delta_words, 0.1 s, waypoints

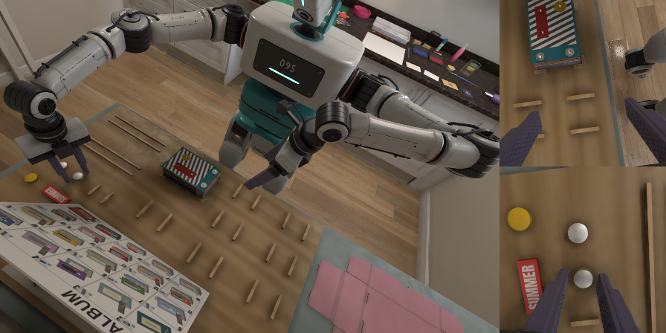R -348 651 384, -1 100 0, 69 0 73, 37. L 150 521 386, -30 94 17, 48 -1 88, 109. Camera 684, 18 78 59, 97 -23 0

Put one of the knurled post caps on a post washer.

R down 10 tipaway 0 close 37 L up 1 tipaway 0
